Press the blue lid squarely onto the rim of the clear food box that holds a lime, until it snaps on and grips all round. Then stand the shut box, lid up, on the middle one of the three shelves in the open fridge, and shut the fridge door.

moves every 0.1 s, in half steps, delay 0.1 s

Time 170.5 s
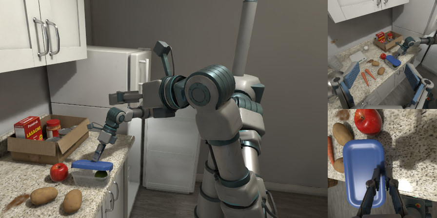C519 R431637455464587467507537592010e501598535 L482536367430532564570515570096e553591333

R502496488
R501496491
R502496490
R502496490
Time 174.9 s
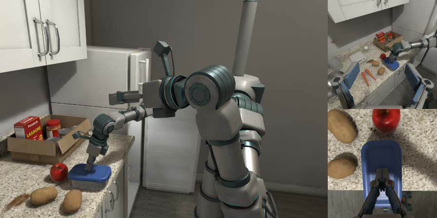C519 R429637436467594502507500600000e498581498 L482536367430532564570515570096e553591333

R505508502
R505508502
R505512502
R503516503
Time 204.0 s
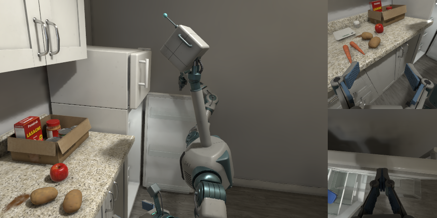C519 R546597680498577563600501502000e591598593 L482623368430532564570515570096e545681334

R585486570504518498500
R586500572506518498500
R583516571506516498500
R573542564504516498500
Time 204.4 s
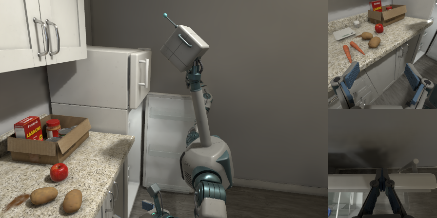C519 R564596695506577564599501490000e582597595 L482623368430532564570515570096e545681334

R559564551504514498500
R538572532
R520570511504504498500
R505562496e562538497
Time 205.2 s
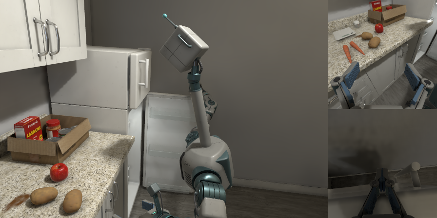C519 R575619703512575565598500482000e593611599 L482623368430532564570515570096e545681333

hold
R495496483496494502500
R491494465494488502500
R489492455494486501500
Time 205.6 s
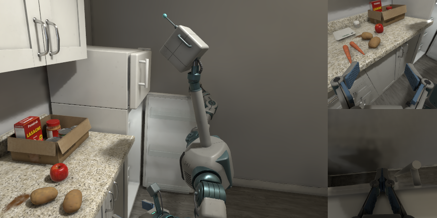C519 R574619701510576564599500485000e594611598 L482623368430532564570515570096e545681333

R488492451494486501500
R487494449492484501500
R486496447492482501500
R481496436492478501500
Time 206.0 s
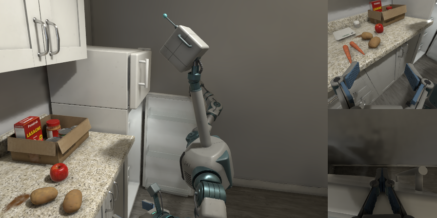C519 R571618691502579561600500496000e601611595 L482623368430532564570515570096e545681334

R475496422491474499500
R467496414491472499500
R463496414491470499500
R460496417493470499500
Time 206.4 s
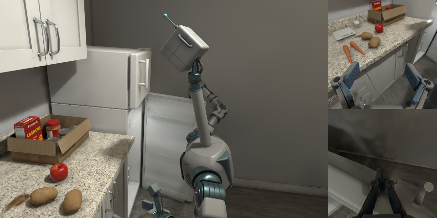C519 R565618675491583555599500515000e610614590 L482623368430532564570515570096e545681334

R454496419493470499500
R449496422493470499500
R445496423496472500500
R442494425498472501500
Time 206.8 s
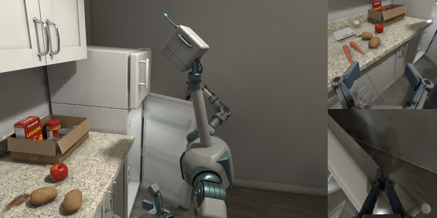C519 R555618658481585549593500536000e615616587 L482623368430532564570515570096e545681333

R439494428498472501500
R434496433500472500500
R432496438501474502500e487496510
R427496442503474503500
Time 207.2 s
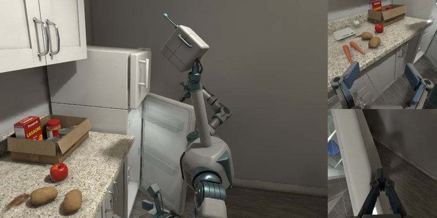C519 R541618643472585544584500554000e615618587 L482623368430532564570515570096e545681333

R424496446503474503500
R422498451504474505500
R422500455505476507500
R419500459506476508500
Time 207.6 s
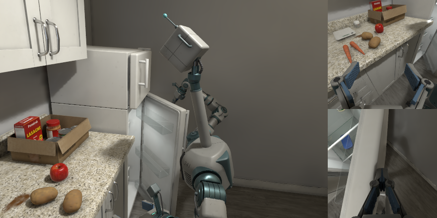C519 R525618632461583540572500569000e611618591 L482623368430532564570515570096e545681333

R415502465508476508500
R413502470508476509500
R413502474509476511500
R413500481509478516500
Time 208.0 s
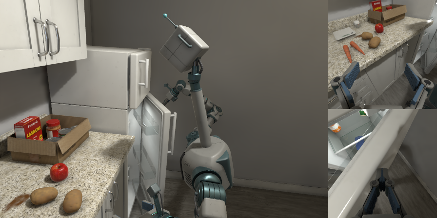C519 R506619625449578537559500581000e603619597 L482623367430532564570515570096e545681333

R418500487509480516500
R431500491508484514500
R441500495508486514500
R447498499506488515500
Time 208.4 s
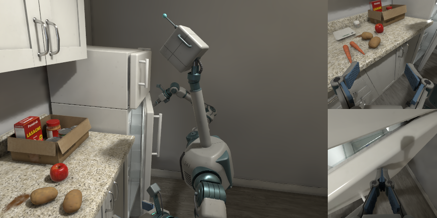C519 R489620622437570533547500588000e594622603 L482623368430532564570515570096e545681333

R448498501506488515500
R451498502506490513500
R458498503505490511500
R477498501503494507500
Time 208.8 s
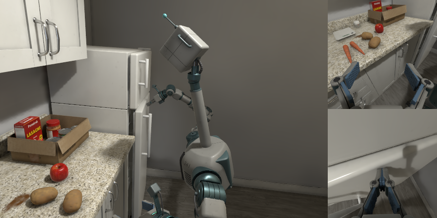C519 R478620622428562530539501592000e588625606 L482623368430532564570515570096e545681333

hold
hold
hold
hold
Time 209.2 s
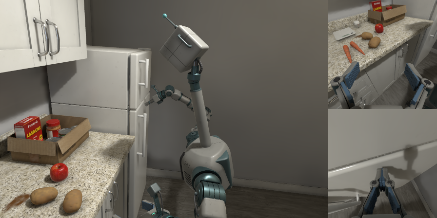C519 R476620622426560530538501593000e587626606 L482623368430532564570515570096e545681334

hold
R503498501
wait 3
R525494498
R550492494500500500528
R570488491
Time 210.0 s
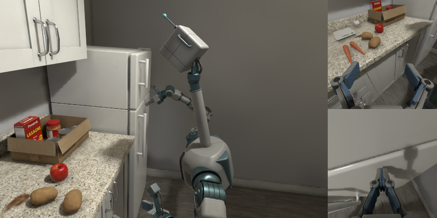C519 R478620622426560530538501593000e589626606 L482623368430532564570515570096e545681334

R580486489500500500540
R580486489500500500540
R578488490500500500540
R564490492499500498540
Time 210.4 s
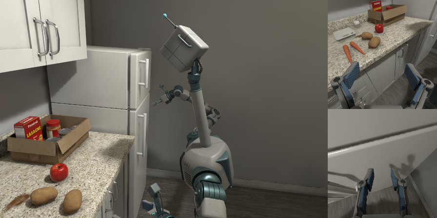C519 R493618620426560530538501592049e603627599 L482623368430532564570515570096e545681333

R546492495499500498528
R523496499
hold
hold
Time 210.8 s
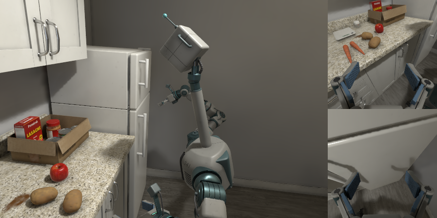C519 R503617619426560530538501592096e610629595 L482623367430532564570515570096e545681333

hold
hold
hold
hold
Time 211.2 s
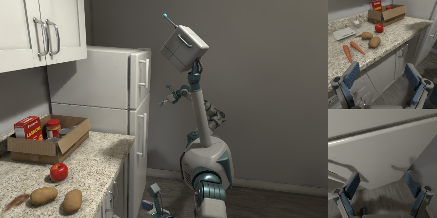C519 R503617619426560530538501592096e610629595 L482623368430532564570515570096e545681334

hold
hold
hold
hold
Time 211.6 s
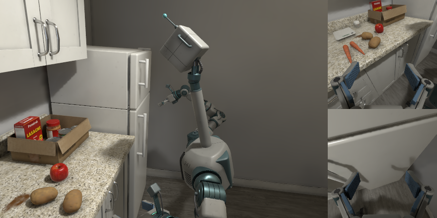C519 R503617619426560530538501592096e610629595 L482623368430532564570515570096e545681333

done
